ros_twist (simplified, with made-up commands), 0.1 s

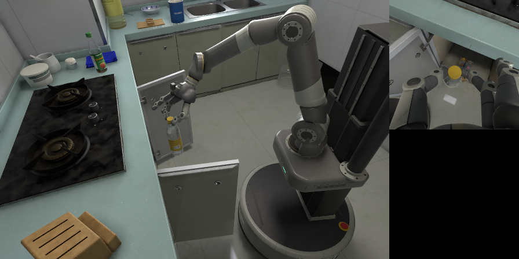R 616 -161 806, 58 38 -73, 58 -81 4, 23, tips 0 -24 175, 30 99 175, 0 23 178, -30 94 176. Base. Camera 508 660 1480, 1 -74 -68, -100 6 -8

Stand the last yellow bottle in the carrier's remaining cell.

twist: {linear: {x: 0.008, y: -0.123, z: -0.244}, angular: {x: 0.02, y: -0.01, z: 0.14}}
gripper: {position: 0.009}
thumb: {thumb_x: 0.000, thumb_y: 0.000, thumb_z: 0.000}
index: {index_x: 0.000, index_y: 0.000, index_z: 0.000}
middle: {middle_x: 0.000, middle_y: 0.000, middle_z: 0.000}
ring: {ring_x: 0.000, ring_y: 0.000, ring_z: 0.000}
cmd_vel: {linear: {x: 0.000, y: 0.000}, angular: {z: 0.00}}
